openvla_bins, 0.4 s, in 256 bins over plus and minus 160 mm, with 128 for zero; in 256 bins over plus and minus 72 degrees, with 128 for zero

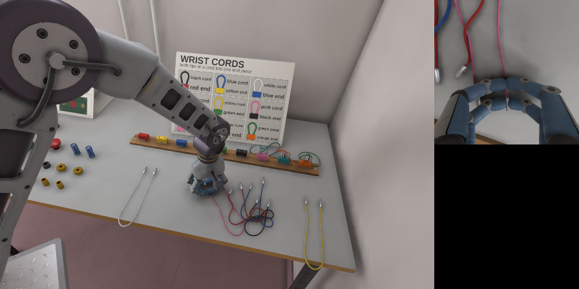R -33 137 773, -6 71 70, -93 22 -30, 0, tips 18 -7 130, 18 6 131, -18 9 131, -18 -9 131. Camera 622, 3 -74 -67

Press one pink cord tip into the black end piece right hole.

128 126 126 128 128 128 0 128 128 128 128 128 128 128 128 128 128 128 128
